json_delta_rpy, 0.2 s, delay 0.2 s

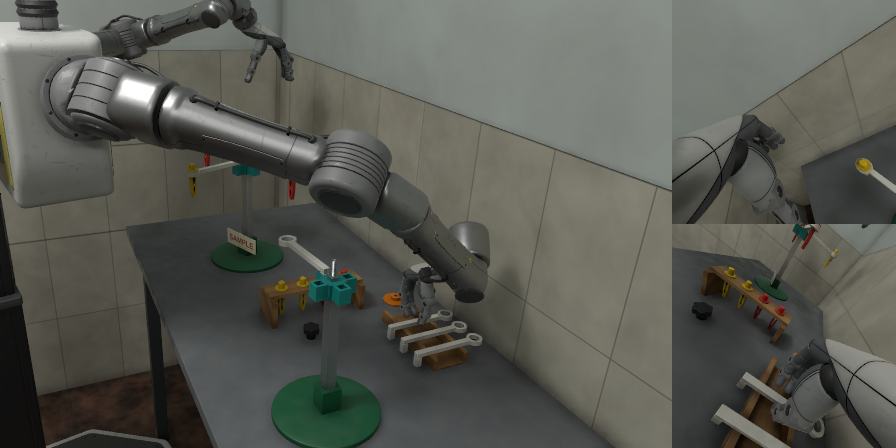R 619 -425 49, 0 1 -100, 19 98 1, 22, tips 15 31 134, 26 70 135, 7 70 135, -11 43 71. L 658 230 432, 0 0 -100, -100 0 0, 104, tips 9 10 133, 25 -112 135, 7 -113 135, -11 -113 131. Base. Camera -200 -1175 705, 57 72 -39, 80 -60 5

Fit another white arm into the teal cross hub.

{"right": {"position": {"x": 0.3, "y": -0.3, "z": -1.9}, "grip": 0.12, "thumb": {"thumb_x": 0.5, "thumb_y": 1.5, "thumb_z": 0.0}, "index": {"index_x": 0.0, "index_y": -2.8, "index_z": 0.1}, "middle": {"middle_x": 0.0, "middle_y": -2.0, "middle_z": 0.0}}}
